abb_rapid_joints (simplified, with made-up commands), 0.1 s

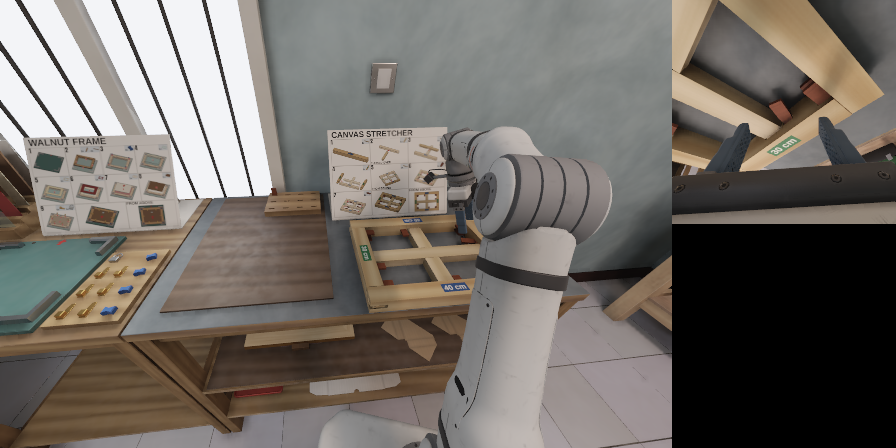R joints 3 26 77 -21 87 -63, 596 -112 75, -18 -35 -92, 89 -47 0, 73. Torso joints 255. Base. Camera 9 166 461, 79 15 -60, 18 -98 0
MoveAbsJ [3.4,25.8,77.4,-21.0,86.9,-62.6], v10, fine, tool0;
g_MoveTo 73.5;
Set_torso [254.5];
Set_base [0.0,0.0,0.0];

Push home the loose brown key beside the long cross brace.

MoveAbsJ [8.1,28.1,72.5,-13.2,88.7,-53.9], v400, fine, tool0;
g_MoveTo 98.5;
